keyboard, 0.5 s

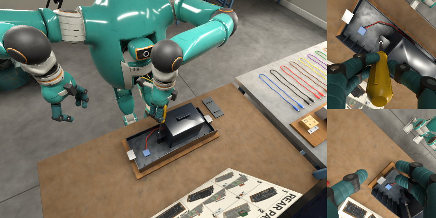R -252 447 281, 0 100 0, 30 0 95, 40, tips 0 -29 145, 12 28 147, -12 28 146. L 20 475 300, -1 100 -1, 47 1 88, 12, tips 0 16 145, 12 -11 145, -12 -17 146. Base. Camera 742, 5 83 55, 100 -6 0

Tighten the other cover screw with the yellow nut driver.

R> x1 L> d2 j1 x12 thumb 0 13 5 index 0 -7 3 middle 0 -13 5
